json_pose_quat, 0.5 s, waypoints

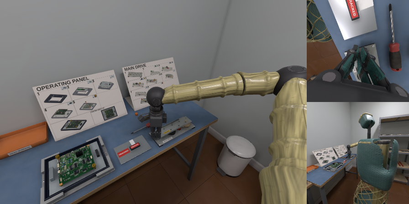R 586 -205 54, -1 0 -100, 93 -36 -1, 10. Base. Head -20 35. Camera 133 -30 606, 77 -27 -58, -33 -94 0
{"arm": {"position": [0.586, -0.205, 0.054], "rotation": [0.003, -0.825, -0.565, 0.002], "gripper": 0.010}, "base": [0.000, 0.000, 0.000], "head": [-0.341, 0.619]}

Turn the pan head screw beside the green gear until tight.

{"arm": {"position": [0.572, -0.207, 0.054], "rotation": [0.002, -0.465, -0.886, 0.002], "gripper": 0.013}}
